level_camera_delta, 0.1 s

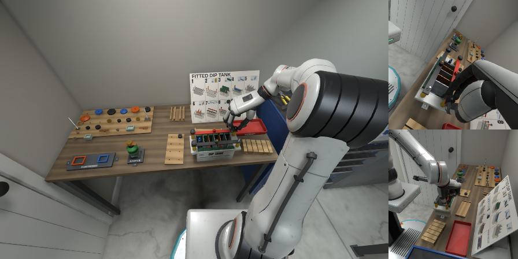R 210 560 511, -2 100 -1, -100 -2 0, 15, tips 20 49 176, 34 84 178, 9 85 177, -14 57 89, -30 57 80. Base. Camera 710, 0 75 66, 100 0 0

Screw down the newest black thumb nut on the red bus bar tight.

R499499499500521500485t505531488i497484494m499485494r500501496l500501497 B500500500
